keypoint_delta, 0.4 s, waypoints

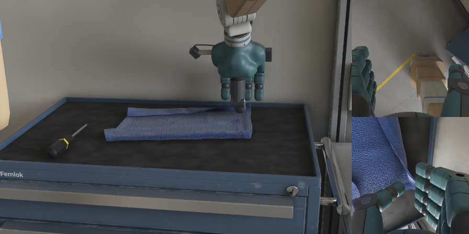R 155 363 1215, 11 90 42, 20 -43 88, 20, tips 0 -25 180, 43 21 183, 14 21 183, -14 21 183, -43 21 183. L -932 310 862, 0 100 0, 83 0 57, 156, tips 0 97 180, 43 -93 183, 14 -93 183, -14 -93 183, -43 -93 183. Camera 407, -1 32 95, 100 3 0

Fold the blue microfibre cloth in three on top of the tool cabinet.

R500495497495510480504490519t500489500i500511500m500512500r500511500l500511500 L500500500
